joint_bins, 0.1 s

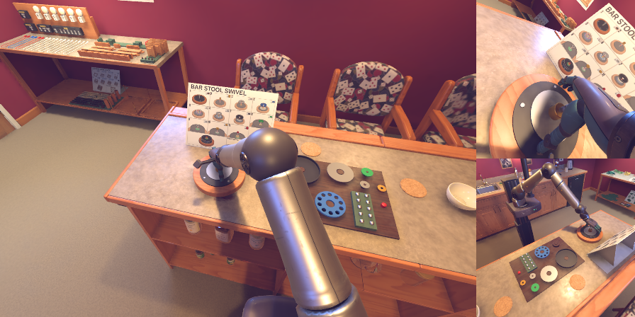R joints -37 58 -3 77 2 4 2, 610 400 47, 7 5 -100, 84 54 8, 96, tips 15 -27 115, 21 116 118, 4 117 119, -13 116 116, -29 115 94. Torso joints 888. Base. Camera 21 174 774, 67 15 -73, 22 -98 0

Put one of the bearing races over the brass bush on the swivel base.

128 128 128 128 128 128 128 255 128 128 128 128 128 128 128 128 128 128 128 128 128 128 128 128 128 128 128
